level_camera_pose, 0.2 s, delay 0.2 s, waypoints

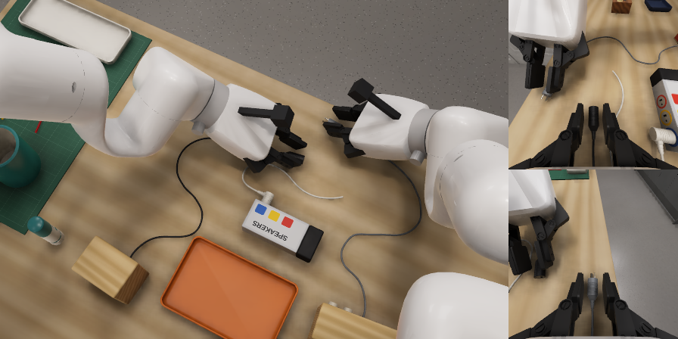R 151 862 395, -69 60 40, 50 0 86, 27. L 57 863 345, 79 56 -25, -30 0 -95, 27. Camera 896, 0 94 34, 100 0 0
R538716349431560540550500586027 L514716336579556475470500405027

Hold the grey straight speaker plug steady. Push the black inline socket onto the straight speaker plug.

R538717349431560540550500587000 L514717336579556475470500405000
